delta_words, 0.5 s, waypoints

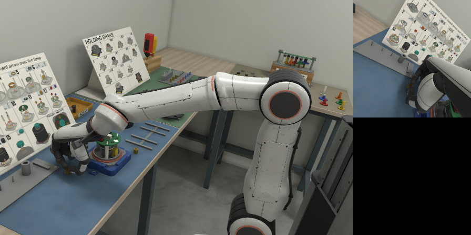R -246 624 781, -6 100 3, -85 -7 52, 0, tips 24 49 155, 26 80 157, 9 62 100, -14 57 90, -30 56 81. Base. Camera 1489, 6 45 89, 99 -14 0

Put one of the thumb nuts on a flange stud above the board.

R right 2 up 16 away 2 tipaway 0 close 1t501505498i501495499m500501496r499501496l501501498 B500500500
